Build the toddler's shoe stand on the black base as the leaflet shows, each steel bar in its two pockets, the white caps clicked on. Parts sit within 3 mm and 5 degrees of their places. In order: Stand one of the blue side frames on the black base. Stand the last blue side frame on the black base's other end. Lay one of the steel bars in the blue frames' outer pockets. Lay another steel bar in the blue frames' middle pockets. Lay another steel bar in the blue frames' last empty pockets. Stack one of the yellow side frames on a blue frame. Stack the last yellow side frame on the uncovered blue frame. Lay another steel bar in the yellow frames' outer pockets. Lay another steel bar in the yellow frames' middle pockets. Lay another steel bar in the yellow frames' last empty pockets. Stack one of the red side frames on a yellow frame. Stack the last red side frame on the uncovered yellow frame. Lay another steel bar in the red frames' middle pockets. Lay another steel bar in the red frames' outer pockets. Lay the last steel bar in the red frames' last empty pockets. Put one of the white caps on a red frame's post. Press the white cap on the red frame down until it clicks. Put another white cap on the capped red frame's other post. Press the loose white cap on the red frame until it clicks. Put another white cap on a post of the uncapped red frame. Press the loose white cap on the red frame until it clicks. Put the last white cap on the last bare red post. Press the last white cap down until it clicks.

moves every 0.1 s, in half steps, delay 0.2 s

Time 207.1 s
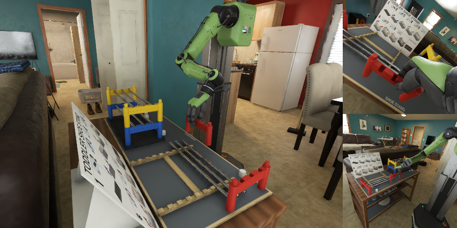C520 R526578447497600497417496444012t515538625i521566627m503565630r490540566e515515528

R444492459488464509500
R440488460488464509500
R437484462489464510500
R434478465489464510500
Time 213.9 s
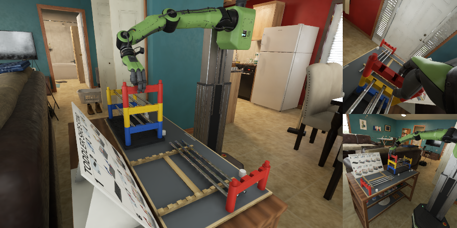C520 R462539440502600495552494415037t515522624i523575626m505573626r490540566e492465508

hold
hold
R500490500501500497500
R500474500502500495500
R504458492505500492500
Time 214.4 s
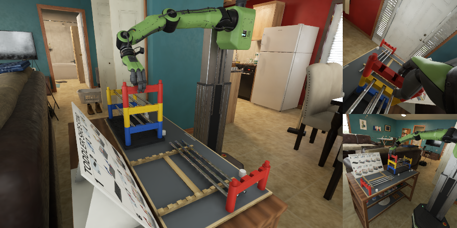C520 R462539440502600495552494415034t515522624i524571625m506572626r490540566e492465508

R513446482507502491500
R528448466510504492500
R547460448509508497500
R560490444510510498500
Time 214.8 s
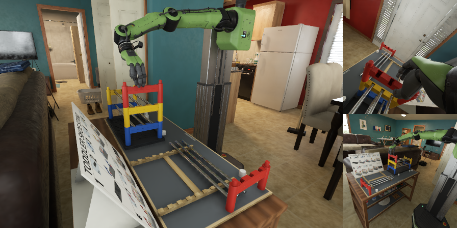C520 R463530437508600498551495414034t515522624i524571625m506572626r490540566e494462503

R565524452508512499500
R561552469508512499500
R556556479506512500500
R547550489504510500500
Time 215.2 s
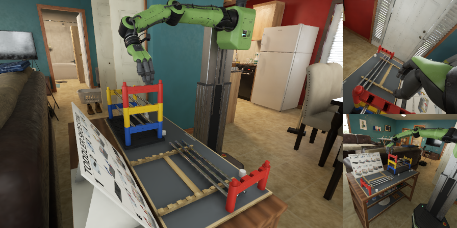C520 R475531427510599505544500410034t515522624i524571625m506572626r490540566e497457499

R538536494503508501500
R526522497500506500500
hold
hold
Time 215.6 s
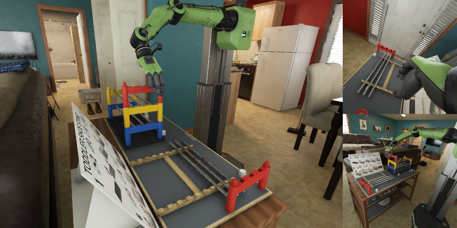C520 R484540425510599508538503408034t515522624i524571625m506572626r490540566e498456498

hold
hold
B503500502
B513500507
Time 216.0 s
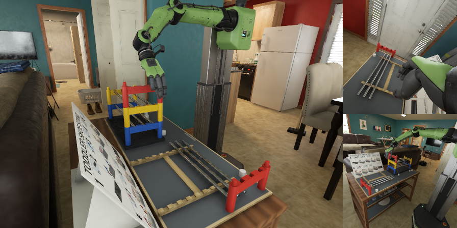C520 R485541425510599507537503407034t515522624i524571625m506572626r490540566e498456498

R502500499501500502500 B527500513
B541500516
B552500519
R508502493 B560501526
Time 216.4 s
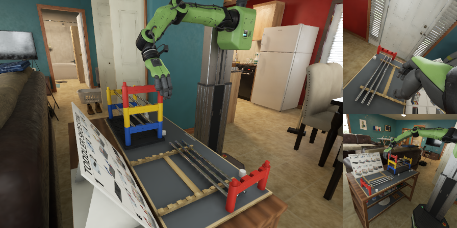C520 R492540418510599507541502409034t515522624i524571625m506572626r490540566e503456490

B565501530
B566501530
R503498501 B563500529
B557500528
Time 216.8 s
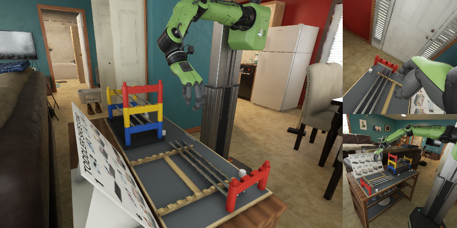C520 R522541385509599508549503413034t515522624i524571625m506572626r490540566e529456455

B548500525
B536500520
R496496506 B522499512
hold
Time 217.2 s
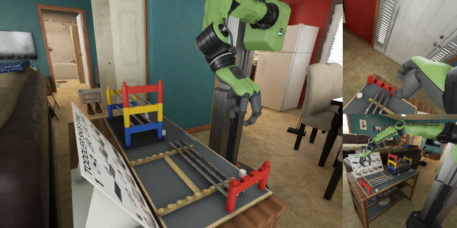C520 R547541362508599509555504416034t515522624i524571625m506572626r490540566e545456436

hold
R492498507
hold
hold
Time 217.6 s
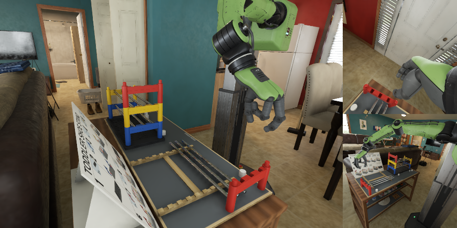C520 R553541357508599509556503417034t515522624i524571625m506572626r490540566e550456431

R506500498
hold
hold
hold
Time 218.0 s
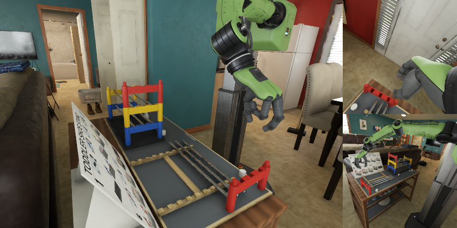C520 R553541357508599509556503418034t515522624i524571625m506572626r490540566e550456431

hold
R502500499 B500500500
R502504499
R500514500e500514500
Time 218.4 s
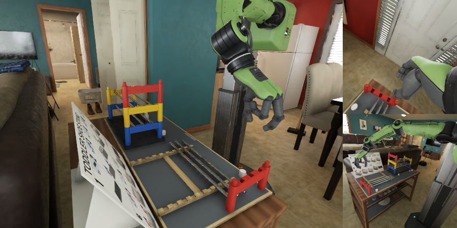C520 R553541357508599509557503418034t515522624i524571625m506572626r490540566e550456431

R499526503e500530500
R500540500e500540500
R499550498e498546501
R502558499e498550501
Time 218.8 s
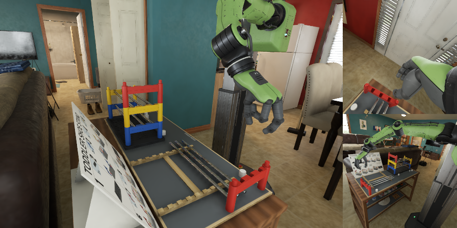C520 R553544357508599509556503417034t515522624i524571625m506572626r490540566e550461431

R500554500e498548501
R499552498e498548501
R499548498e500546500
R499550498e500548500
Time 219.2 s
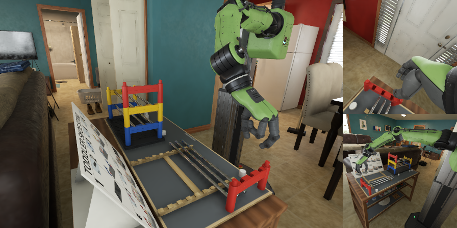C520 R554554357507599509556503417034t515522624i524571625m506572626r490540566e550469431

R499546498e500546500
R499548498e500546500
R501546497e500546500
R501548497e500546500
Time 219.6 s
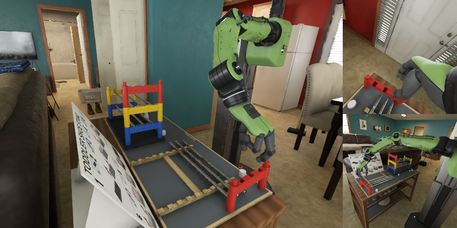C520 R553564357507599509556503417034t515522624i524571625m506572626r490540566e550479431

R499548498e500546500
R499548498e500548500
R499540498e502546499
R499528498e501538497
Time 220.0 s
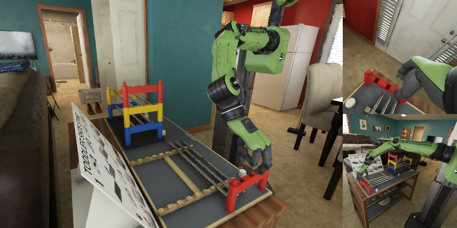C520 R553574357507599509556503417034t515522624i524571625m506572626r490540566e550489431

R500514500e502520499
Re500506500
hold
hold
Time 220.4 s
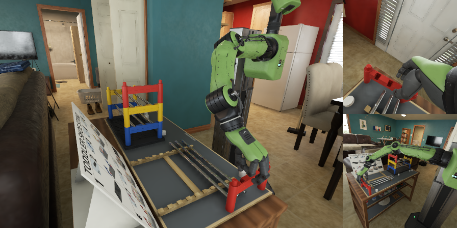C520 R553580357508599509556503418034t515522624i524571625m506572626r490540566e550496431

hold
R500504500500502500500t500501500i500498500m500498500
R498510501498502501500t500503500
R499518503495502504500t500508498i499496499m500495498r500500499
